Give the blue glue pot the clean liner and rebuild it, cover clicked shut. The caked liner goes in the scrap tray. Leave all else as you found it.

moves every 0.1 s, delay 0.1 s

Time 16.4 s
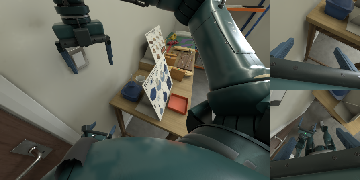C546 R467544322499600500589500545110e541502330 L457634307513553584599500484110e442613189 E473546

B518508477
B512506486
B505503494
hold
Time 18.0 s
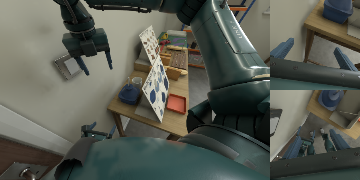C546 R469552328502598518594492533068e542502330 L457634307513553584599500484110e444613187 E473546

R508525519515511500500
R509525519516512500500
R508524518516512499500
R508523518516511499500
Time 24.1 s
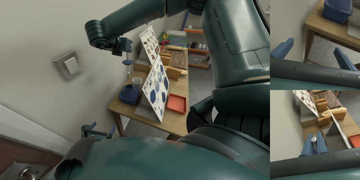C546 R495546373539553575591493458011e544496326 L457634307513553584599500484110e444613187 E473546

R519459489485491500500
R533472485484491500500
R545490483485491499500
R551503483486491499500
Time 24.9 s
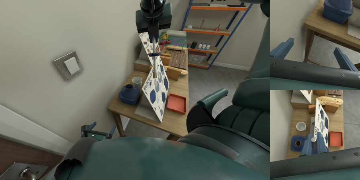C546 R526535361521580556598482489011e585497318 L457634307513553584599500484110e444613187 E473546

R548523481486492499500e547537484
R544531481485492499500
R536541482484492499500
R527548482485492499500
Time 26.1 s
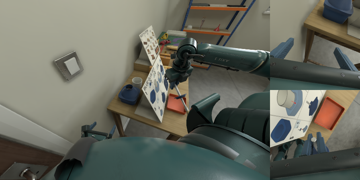C546 R556591341510599508593488534011e617537303 L457634307513553584599500484110e444613187 E473546

R508554487488493500500
R508553487488493500500
R508552487488493500500e494504510 Le500501500
R507547488489493500500
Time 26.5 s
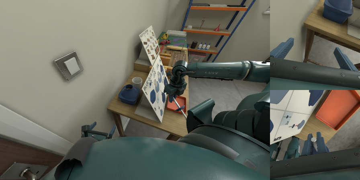C546 R559614335511599492589494545011e617539304 L457634307513553584599500484110e444613187 E473546

R506539489491494500500
R504527493494496500500
R502512497497498500500
hold
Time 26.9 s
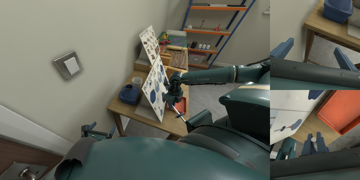C546 R561628332512598482585500552011e613540309 L457634307513553584599500484110e444613187 E473546

hold
hold
R500509500
R500519500
R500527501
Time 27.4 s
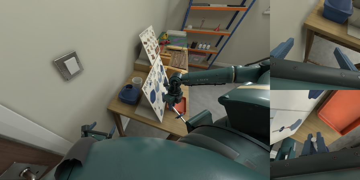C546 R561629332512598482585500552011e613540309 L457634307513553584599500484110e444613187 E473546

R500528501
R500522500
R500513500
R500506500
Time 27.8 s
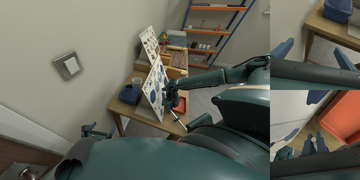C546 R562639332512598481585500552011e609542314 L457634307513553584599500484110e444613187 E473546

R500502500
hold
hold
R500500500500500501525
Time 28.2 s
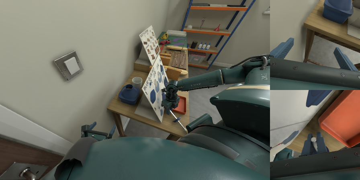C546 R562641332512597481585500552011e608543315 L457634307513553584599500484110e444613187 E473546

hold
hold
hold
hold
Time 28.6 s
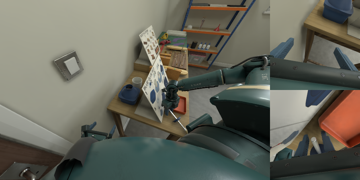C546 R562641332511598481585500552036e609543314 L457634307513553584599500484110e444613187 E473546

hold
R500496500
R500489500
R500479501
R501470501
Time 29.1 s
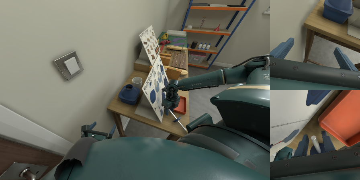C546 R562639332511598481585500552036e610542313 L457634307513553584599500484110e444613187 E473546

R500469500
R500475500
R500486500
R500494500
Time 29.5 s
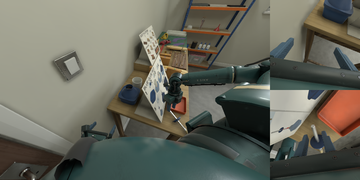C546 R562627332511598481585500552036e614541308 L457634307513553584599500484110e444613187 E473546

R500499500
hold
hold
R498492501501501500534 L500500500500500500460
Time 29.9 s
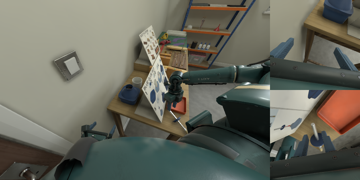C546 R562626332511598481585500552036e614541308 L457634307513553584599500484110e444613187 E473546

R496481503501502500500 L500500500500500500460
R492468504501503500500 L500500500500500500460
R490458505501504500500 L500500500500500500460
R488450506501505500500 L500500500500500500460
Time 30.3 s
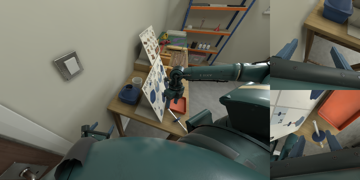C546 R559614334510598482587500548065e615540306 L457634307513553584599500484081e444613187 E473546

R488447506501505500500 L500500500500500500460
R488447507501505500500 L500500500500500500462
R487447507501505500500
R487446507501505500500
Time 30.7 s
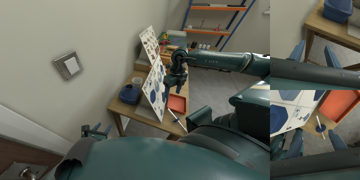C546 R554592336508598484591499542070e614537308 L457634307513553584599500484045e444613187 E473546

R486447507501505500500
R481450510501505500500
R473456514501505501500e477478523
R464468519502505501500
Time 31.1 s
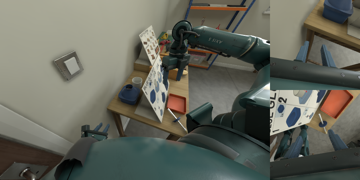C546 R546571340506599485594499535070e608531315 L457634307513553584599500484034e444613187 E473546

R457479523502506500500
R452491525501506500500
R450497526501505501500
R450500526502505501500
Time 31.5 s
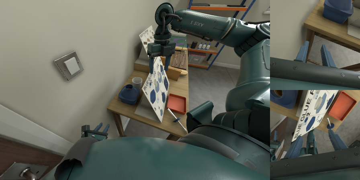C546 R530565349505599486596499528070e596524324 L457634307513553584599500484034e444613187 E473546

R450501526502505501500 L501500501
R450502526502505501500e452490518 L504500506500501500500
R450504526502505501500 L508500514500502500500
R452511524503505501500 L513499524501504500500
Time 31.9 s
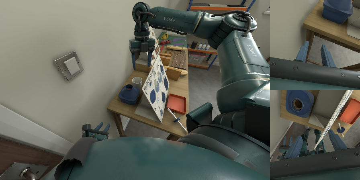C546 R506566361503599488598499521070e572520335 L458634310514553584599500483034e445614190 E473546

R455521521502505501500 L519500532501506500500
R463534515502506501500 L523500539501507500500
R471545510502506501500 L525500542501507500500e495504547
R478552504503505501500 L525499543501507500500
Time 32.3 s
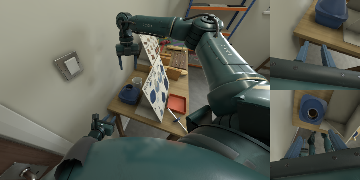C546 R492575367502599490599499514070e559522338 L466634323520552583597500476034e445616202 E473546

R483554502503505501500 L525499542501507499500
R486551500502505501500 L523500539501507499500
R487547500501504501500 L521500535501506500500
R490536500501503500500e487513501 L515500526501505500500
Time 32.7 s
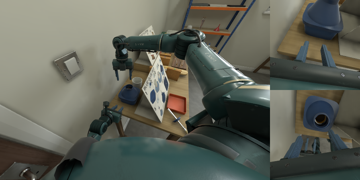C546 R484599368500600492600500506070e550534340 L476634342529550581594500466034e444615225 E473546

R493523500501502500500 L510500517
R496510500 L505500508
L503499502500501500500
L500500500
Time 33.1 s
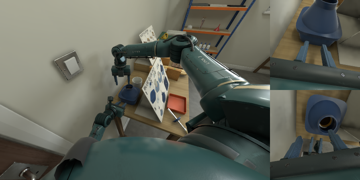C546 R482605368500600493600500504070e548536340 L479634347532550581593500464034e444614230 E473546

R500500500
R500502500
R501509500
R501518500
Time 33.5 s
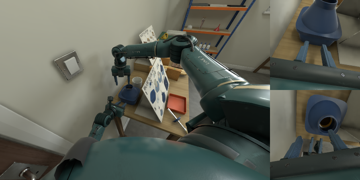C546 R482606368500600493600500504070e548536340 L479634347532550580593500463034e444614230 E473546

R500524498497500500500
R500526496494500500500
R500526495493500500500
R500524496494500500500
